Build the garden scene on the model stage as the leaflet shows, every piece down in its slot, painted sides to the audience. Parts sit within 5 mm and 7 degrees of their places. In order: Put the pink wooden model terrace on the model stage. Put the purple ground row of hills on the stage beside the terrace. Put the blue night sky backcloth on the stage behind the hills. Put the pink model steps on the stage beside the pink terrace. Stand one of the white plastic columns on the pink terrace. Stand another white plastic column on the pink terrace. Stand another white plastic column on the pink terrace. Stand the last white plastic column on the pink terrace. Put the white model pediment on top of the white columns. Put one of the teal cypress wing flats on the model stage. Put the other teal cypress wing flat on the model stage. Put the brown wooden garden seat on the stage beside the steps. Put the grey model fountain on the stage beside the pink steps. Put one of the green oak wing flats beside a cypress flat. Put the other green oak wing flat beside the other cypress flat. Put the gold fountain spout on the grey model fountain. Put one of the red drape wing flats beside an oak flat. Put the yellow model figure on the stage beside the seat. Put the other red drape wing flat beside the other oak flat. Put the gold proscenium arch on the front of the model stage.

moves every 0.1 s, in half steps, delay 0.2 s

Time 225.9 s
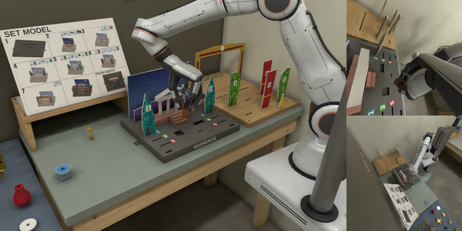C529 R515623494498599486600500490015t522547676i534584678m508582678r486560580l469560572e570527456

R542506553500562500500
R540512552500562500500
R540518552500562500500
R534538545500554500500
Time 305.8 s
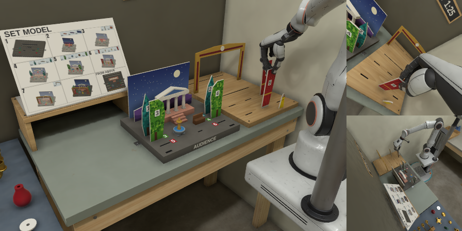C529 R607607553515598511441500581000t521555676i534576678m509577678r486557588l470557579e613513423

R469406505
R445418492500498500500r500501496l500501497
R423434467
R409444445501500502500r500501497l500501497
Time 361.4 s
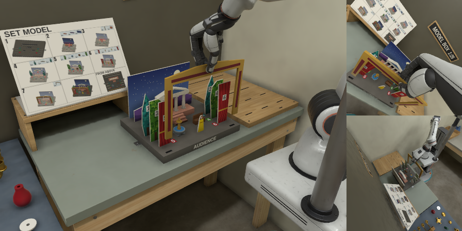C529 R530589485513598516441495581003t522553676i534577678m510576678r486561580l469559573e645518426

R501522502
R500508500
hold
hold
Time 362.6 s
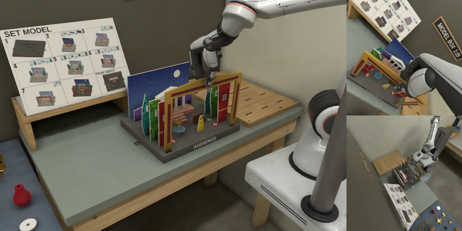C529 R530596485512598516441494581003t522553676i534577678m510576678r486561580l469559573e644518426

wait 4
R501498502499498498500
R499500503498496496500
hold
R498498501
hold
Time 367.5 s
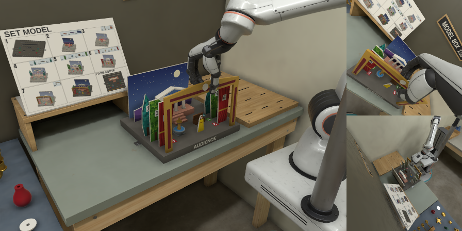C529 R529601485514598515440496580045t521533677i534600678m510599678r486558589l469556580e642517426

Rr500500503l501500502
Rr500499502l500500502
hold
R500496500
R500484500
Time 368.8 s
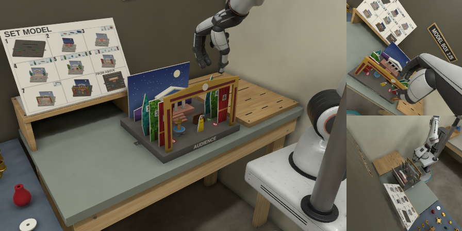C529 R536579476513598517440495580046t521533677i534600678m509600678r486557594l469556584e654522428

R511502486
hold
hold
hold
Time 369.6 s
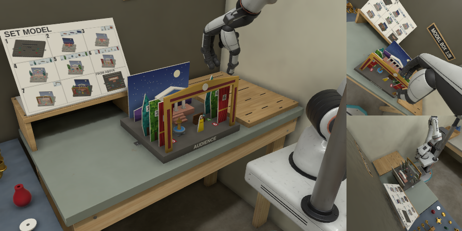C529 R540579471514598516440496580046t521533677i534600678m509600678r486557594l469556584e657524431

hold
hold
hold
hold
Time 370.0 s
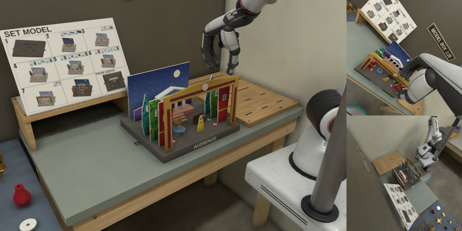C529 R540579471514598516440496580046t521533677i534600678m509600678r486557594l469556584e657524431

hold
hold
hold
hold
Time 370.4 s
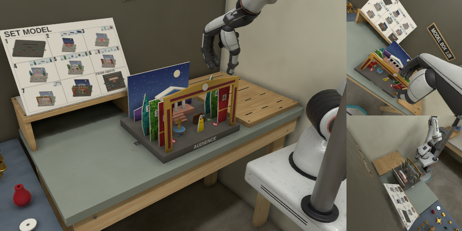C529 R540579471514598516440496580046t521533677i534600678m509600678r486557594l469556584e657524431

done
